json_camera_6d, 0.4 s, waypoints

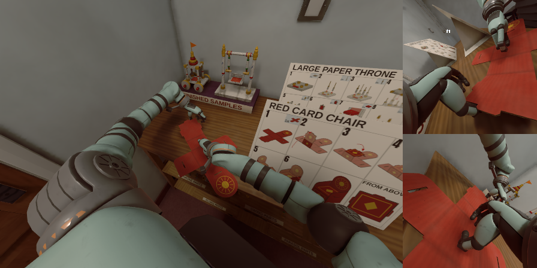R 12 78 651, -2 44 90, -48 -79 38, 18, tips 14 18 90, 14 61 92, 5 37 62. L -15 -59 736, 21 75 63, -93 -5 38, 17, tips 14 -19 91, 14 -61 92, 5 -37 62. Base. Head 39 44. Camera 558, -10 -63 -77
{"right": {"position": [0.012, 0.078, 0.651], "rotation": [-0.879, 0.417, -0.229, -0.476, -0.794, 0.378], "gripper": 0.018, "thumb": [0.014, 0.018, 0.090], "index": [0.014, 0.061, 0.092], "middle": [0.005, 0.037, 0.062]}, "left": {"position": [-0.015, -0.059, 0.736], "rotation": [-0.312, 0.665, -0.679, -0.926, -0.051, 0.375], "gripper": 0.017, "thumb": [0.014, -0.019, 0.091], "index": [0.014, -0.061, 0.092], "middle": [0.005, -0.037, 0.062]}, "base": [0.000, 0.000, 0.000], "head": [0.680, 0.769]}

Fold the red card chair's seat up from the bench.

{"right": {"position": [0.012, 0.082, 0.657], "rotation": [-0.880, 0.416, -0.229, -0.474, -0.799, 0.371], "gripper": 0.020, "thumb": [0.016, 0.016, 0.093], "index": [0.014, 0.061, 0.092], "middle": [0.005, 0.037, 0.062]}, "left": {"position": [-0.002, -0.069, 0.667], "rotation": [-0.255, 0.638, -0.727, -0.938, 0.019, 0.346], "gripper": 0.018, "thumb": [0.014, -0.018, 0.091], "index": [0.014, -0.060, 0.092], "middle": [0.005, -0.037, 0.062]}, "base": [0.000, 0.000, 0.000], "head": [0.680, 0.769]}
